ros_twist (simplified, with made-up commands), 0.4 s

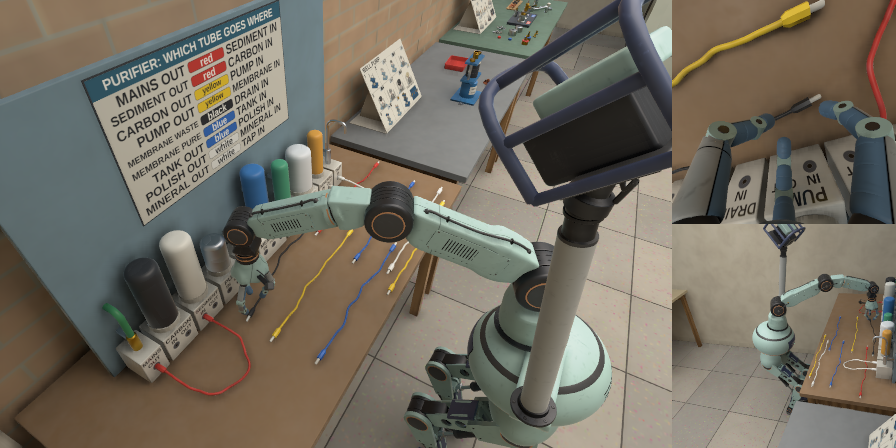R 598 265 848, 0 3 -100, 73 68 2, 47, tips 0 -21 147, 45 26 147, -18 11 146. Base. Camera 48 754 1766, 37 -63 -68, -86 -51 0

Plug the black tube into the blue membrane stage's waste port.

twist: {linear: {x: 0.000, y: 0.001, z: -0.059}, angular: {x: 0.00, y: 0.00, z: 0.00}}
gripper: {position: 0.047}
thumb: {thumb_x: 0.000, thumb_y: 0.000, thumb_z: 0.000}
index: {index_x: 0.000, index_y: 0.000, index_z: 0.000}
middle: {middle_x: 0.000, middle_y: 0.000, middle_z: 0.000}
cmd_vel: {linear: {x: 0.000, y: 0.000}, angular: {z: 0.000}}
